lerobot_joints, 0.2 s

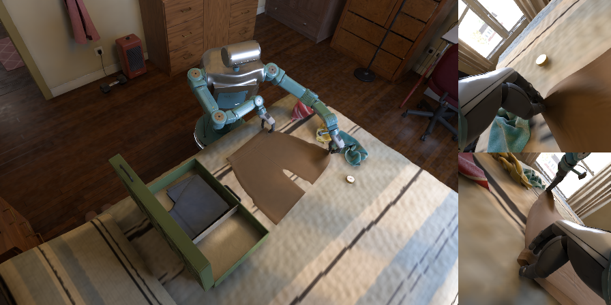R joints 95 -12 -93 105 31 -87 76, 422 197 17, 6 5 -100, 77 63 8, 39, tips 15 8 124, 21 63 125, 5 62 125. L joints 78 53 -33 74 36 -80 41, 702 522 61, 0 0 -100, -80 -61 0, 0, tips 16 -29 124, 21 -45 124, 7 -44 124. Torso joints 44. Base. Camera 1597 -440 1409, -58 19 -79, 22 97 7
{"right_j1.pos": 94.8, "right_j2.pos": -12.0, "right_j3.pos": -92.8, "right_j4.pos": 105.4, "right_j5.pos": 31.0, "right_j6.pos": -86.8, "right_j7.pos": 76.2, "right_grip.pos": 41, "right_thumb_x.pos": 14.8, "right_thumb_y.pos": 8.3, "right_thumb_z.pos": 124.3, "right_index_x.pos": 20.6, "right_index_y.pos": 63.1, "right_index_z.pos": 125.3, "right_middle_x.pos": 4.6, "right_middle_y.pos": 61.7, "right_middle_z.pos": 125.2, "left_j1.pos": 78.1, "left_j2.pos": 52.9, "left_j3.pos": -32.6, "left_j4.pos": 74.0, "left_j5.pos": 36.3, "left_j6.pos": -79.6, "left_j7.pos": 41.2, "left_grip.pos": 0, "left_thumb_x.pos": 15.7, "left_thumb_y.pos": -29.4, "left_thumb_z.pos": 124.1, "left_index_x.pos": 21.5, "left_index_y.pos": -44.9, "left_index_z.pos": 123.7, "left_middle_x.pos": 6.8, "left_middle_y.pos": -43.8, "left_middle_z.pos": 123.7, "t1.pos": 44.4, "forward.pos": 0.0, "left.pos": 0.0, "turn_left.pos": 0.0}

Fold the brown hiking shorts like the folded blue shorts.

{"right_j1.pos": 94.6, "right_j2.pos": -11.9, "right_j3.pos": -93.3, "right_j4.pos": 105.4, "right_j5.pos": 30.3, "right_j6.pos": -86.6, "right_j7.pos": 76.5, "right_grip.pos": 35, "right_thumb_x.pos": 15.5, "right_thumb_y.pos": 9.7, "right_thumb_z.pos": 124.4, "right_index_x.pos": 20.6, "right_index_y.pos": 58.1, "right_index_z.pos": 125.3, "right_middle_x.pos": 3.6, "right_middle_y.pos": 56.7, "right_middle_z.pos": 125.2, "left_j1.pos": 78.1, "left_j2.pos": 52.8, "left_j3.pos": -32.6, "left_j4.pos": 73.8, "left_j5.pos": 36.3, "left_j6.pos": -79.6, "left_j7.pos": 41.2, "left_grip.pos": 0, "left_thumb_x.pos": 18.6, "left_thumb_y.pos": -58.4, "left_thumb_z.pos": 112.9, "left_index_x.pos": 18.0, "left_index_y.pos": -29.0, "left_index_z.pos": 114.8, "left_middle_x.pos": 5.0, "left_middle_y.pos": -37.7, "left_middle_z.pos": 120.1, "t1.pos": 44.2, "forward.pos": 0.0, "left.pos": 0.0, "turn_left.pos": 0.0}
